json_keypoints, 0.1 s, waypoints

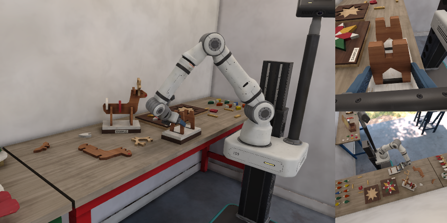R 234 -359 95, -85 -2 -53, -2 100 -1, 78. Base. Camera 1272 358 490, -77 -58 -26, -61 79 5
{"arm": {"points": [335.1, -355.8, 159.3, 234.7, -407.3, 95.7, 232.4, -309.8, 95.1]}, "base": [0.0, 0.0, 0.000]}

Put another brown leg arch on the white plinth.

{"arm": {"points": [340.8, -355.3, 148.7, 237.0, -402.0, 90.5, 235.0, -314.4, 89.9]}, "base": [-0.4, 0.0, 0.001]}
